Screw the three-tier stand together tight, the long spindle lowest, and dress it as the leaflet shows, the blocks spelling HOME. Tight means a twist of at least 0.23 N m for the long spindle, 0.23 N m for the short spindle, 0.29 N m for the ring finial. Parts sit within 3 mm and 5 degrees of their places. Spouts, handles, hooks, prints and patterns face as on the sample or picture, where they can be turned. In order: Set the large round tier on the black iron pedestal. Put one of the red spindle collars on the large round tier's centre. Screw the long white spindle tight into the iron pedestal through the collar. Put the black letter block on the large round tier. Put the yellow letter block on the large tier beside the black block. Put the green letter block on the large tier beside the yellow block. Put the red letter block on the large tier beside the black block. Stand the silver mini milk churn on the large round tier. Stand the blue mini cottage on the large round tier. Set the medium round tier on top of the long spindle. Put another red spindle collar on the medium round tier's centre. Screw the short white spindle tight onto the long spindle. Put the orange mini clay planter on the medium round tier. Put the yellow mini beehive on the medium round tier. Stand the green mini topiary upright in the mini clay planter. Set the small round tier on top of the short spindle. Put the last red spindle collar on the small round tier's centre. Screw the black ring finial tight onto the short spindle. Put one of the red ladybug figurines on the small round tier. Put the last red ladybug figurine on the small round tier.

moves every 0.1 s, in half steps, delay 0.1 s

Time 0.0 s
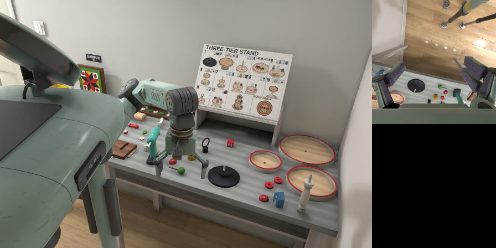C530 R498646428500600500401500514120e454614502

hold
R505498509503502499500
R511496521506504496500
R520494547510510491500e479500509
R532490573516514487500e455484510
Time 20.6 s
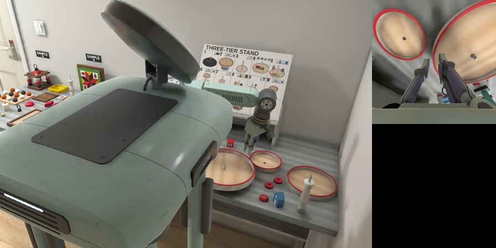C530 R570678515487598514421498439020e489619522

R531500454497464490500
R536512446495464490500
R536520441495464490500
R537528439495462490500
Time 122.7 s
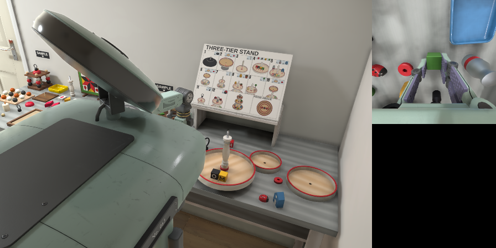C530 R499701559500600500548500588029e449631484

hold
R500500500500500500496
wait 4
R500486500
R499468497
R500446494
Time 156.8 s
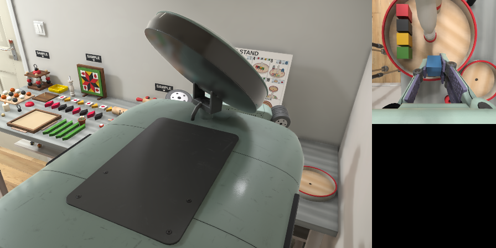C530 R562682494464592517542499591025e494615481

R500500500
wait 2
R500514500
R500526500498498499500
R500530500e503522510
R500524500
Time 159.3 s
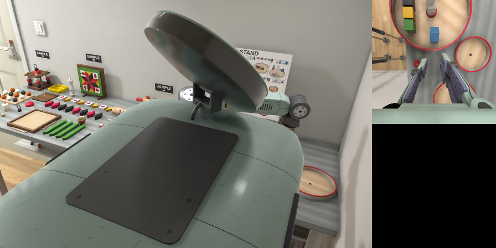C530 R583671485475596511541500591030e506612482

R601530456492500482500
R604536455490500481500
R601540456490500481500
R593544459492500482500
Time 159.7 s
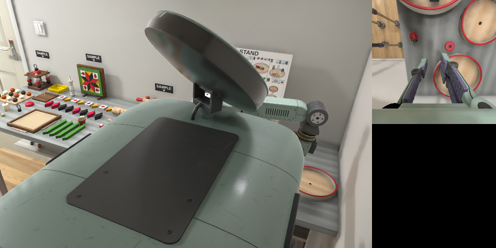C530 R604677476487599505542501591030e520618485

R580544465494500483500
R565542472495500485500
R543534483496500488500
R523526490497500492500
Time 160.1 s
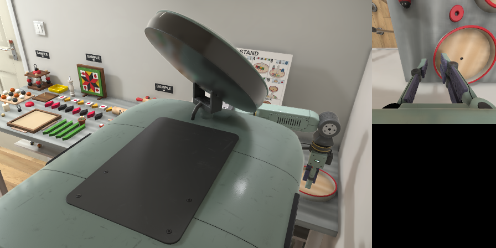C530 R619686469497600501542501591030e532624486

R510514497
R503506499
hold
hold
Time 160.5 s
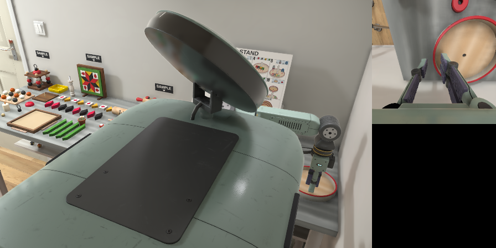C530 R621688468499600499542501591030e533626487

hold
R499512502501500498500
R499526502e494496500
R499544502501500498500e496492499
R500550500e501492498
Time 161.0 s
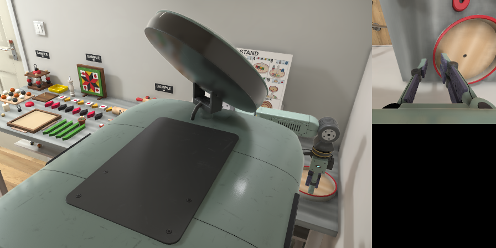C530 R621691468500600500542500591030e532627487

R498544499e503496499
R500532500e503496499
R500516500
hold
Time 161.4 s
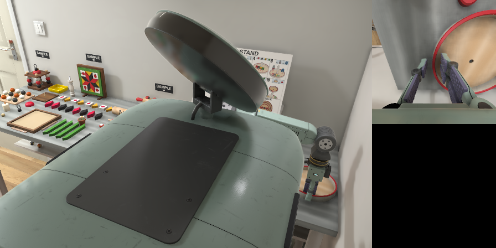C530 R621699468500600500542500591030e533625486

hold
R500498500500500500470
hold
hold
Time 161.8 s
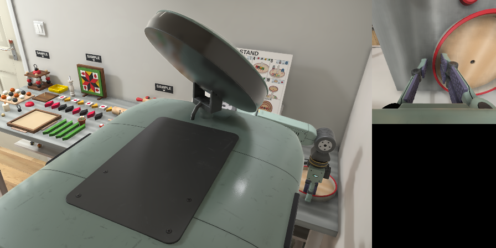C530 R621700468500600500542500591028e533625486

hold
hold
hold
hold
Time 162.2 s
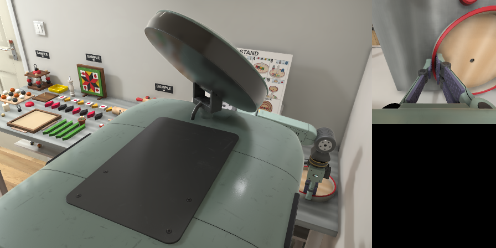C530 R621700468500600500542500591008e533625486

hold
hold
hold
hold
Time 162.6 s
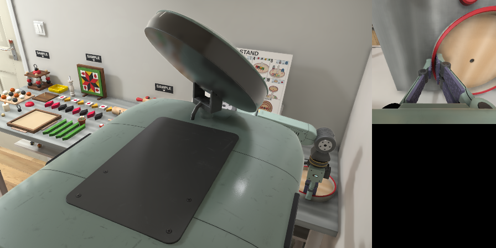C530 R621700468500600500542500591007e533625486

hold
R500486500
R500468500
R497438503
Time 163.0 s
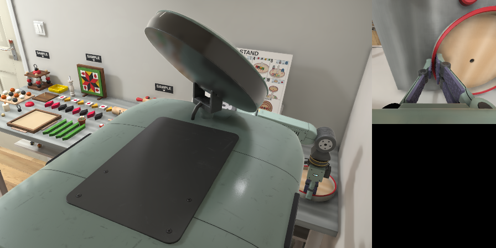C530 R621698468500600500542500591007e533625486

R489414502503496499500
R473400502503494499500
R458400503500494500500
R441404507500494500500
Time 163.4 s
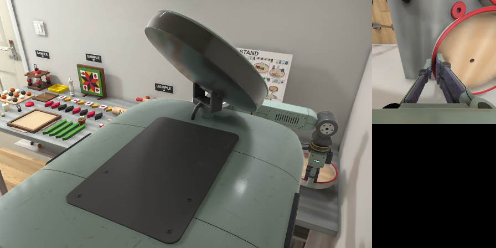C530 R617681468501600501539499592007e529617484

R432412508499492502500e430464486
R425418509499492502500
R421422510499494502500
R415424510502494501500
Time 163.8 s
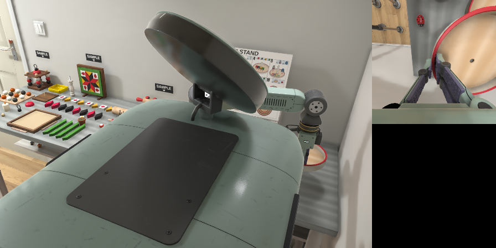C530 R603663470501600500535499594007e515609481

R413428509502494501500
R410436510499492502500e418486474
R407440513499492502500e418494474
R403448511499494502500
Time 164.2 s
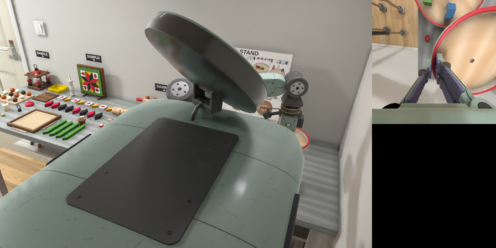C530 R585649472501600501530499595007e498603476

R397454511499494502500
R396464513499492502500
R394472514500492500500e414520462
R392480513502494501500e412524455
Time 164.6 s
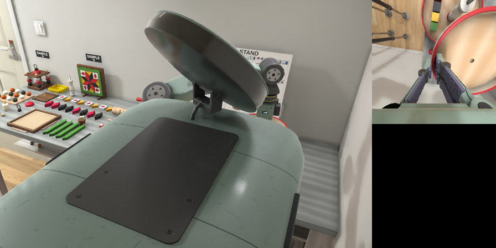C530 R565640475501600501525499597007e480604469

R390488513502494501500e412508435
R406498510499494502500e425500434
R424506509499494502500e442512451
R450514506
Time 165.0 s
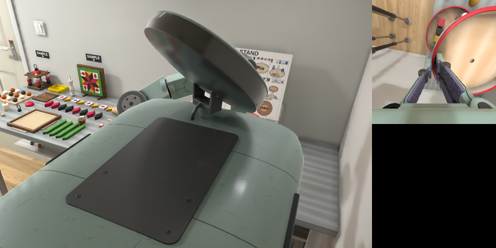C530 R544638477501600501521499598007e462606458

R472516506502496501500
R489512502
hold
R500500500
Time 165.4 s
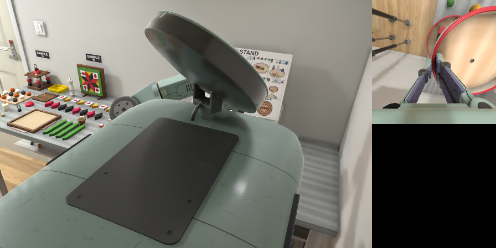C530 R539641478500600501519499598007e457609454

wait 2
R500504500498500499500e500494496
R500508500497500501500e499488491
Re500490494
R500502500
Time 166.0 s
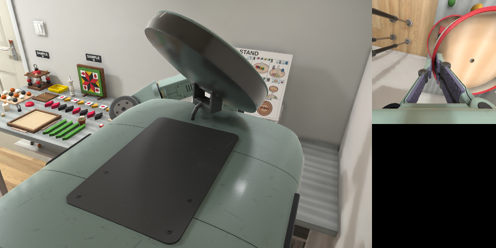C530 R539642478500600500519500598007e456608453

hold
hold
hold
R498500499
R498502499
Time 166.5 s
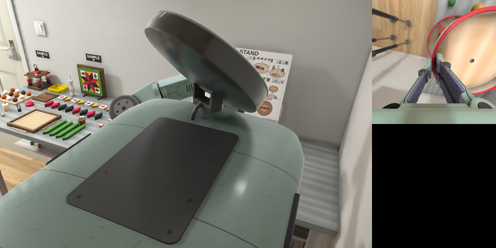C530 R539642478500600500519500598007e456608453

R498504499
R498506499
R500508500
R500510500
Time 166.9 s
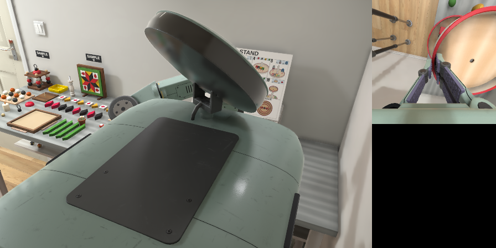C530 R538643478500600500519500598007e456609452

R500512500
R500510500
R500508500
R500510500
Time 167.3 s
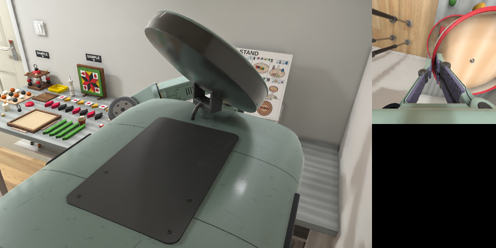C530 R539646478500600500519500598007e456609453

R500512500
R500510500
R500510500
R500510500
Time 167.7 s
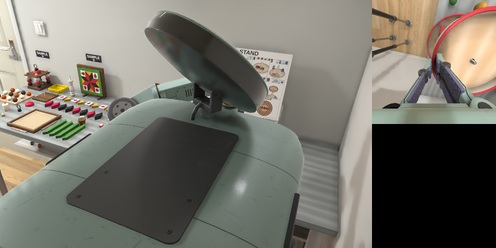C530 R539648478500600500519500598007e455610453

R500510500
R499510502
R500510500
R500510500500500500500
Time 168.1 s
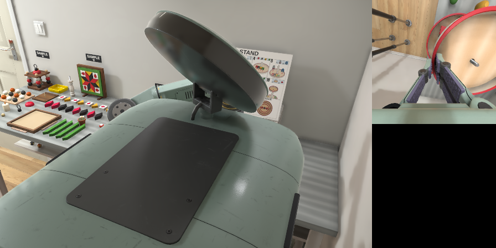C530 R539650478500600500519500598007e455611453

hold
hold
R500498500500500500500
hold
hold
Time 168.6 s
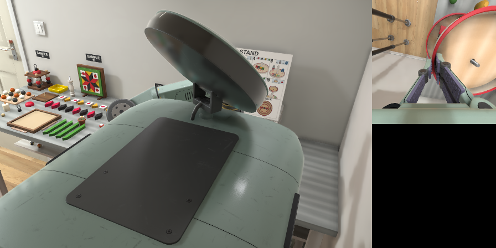C530 R539651478500600501519499598007e454611453

R500500500
hold
R500500500500500500513
hold
hold
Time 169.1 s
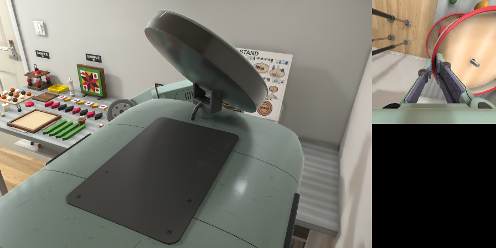C530 R539651478500600501519499598009e454611453

hold
hold
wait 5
R500498500
hold
